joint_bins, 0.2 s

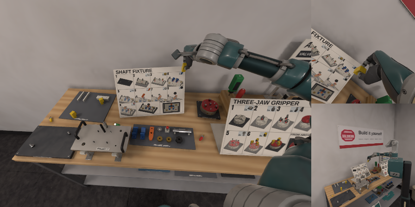R joints 109 76 -103 113 47 -61 61, 589 -353 346, 33 -12 -94, 91 -21 35, 6, tips 16 32 124, 16 61 125, 7 45 63, -10 43 55, -22 42 51. Torso joints 822. Base. Head -20 47. Camera 128 -33 663, 64 -23 -73, -34 -94 0

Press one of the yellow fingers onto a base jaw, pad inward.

120 133 128 136 111 107 166 0 127 128 128 128 128 128 128 128 128 128 128 128 128 128 128 128 128 128 128 128 128
